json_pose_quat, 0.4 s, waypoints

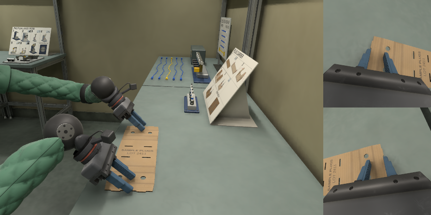R 895 -114 17, 70 14 -70, 13 -99 -7, 37. L 853 212 17, 70 3 -71, 13 -99 8, 37. Base. Camera 1050 -592 430, -14 92 -38, 99 16 2
{"right": {"position": [0.895, -0.114, 0.017], "rotation": [0.055, -0.921, -0.047, -0.382], "gripper": 0.037}, "left": {"position": [0.853, 0.212, 0.017], "rotation": [0.012, 0.921, 0.073, 0.382], "gripper": 0.037}, "base": [0.000, 0.000, 0.000]}

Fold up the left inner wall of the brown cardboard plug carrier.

{"right": {"position": [0.895, -0.113, 0.015], "rotation": [0.056, -0.922, -0.048, -0.380], "gripper": 0.036}, "left": {"position": [0.856, 0.195, 0.025], "rotation": [-0.044, 0.922, 0.048, 0.381], "gripper": 0.036}, "base": [0.000, 0.000, 0.001]}
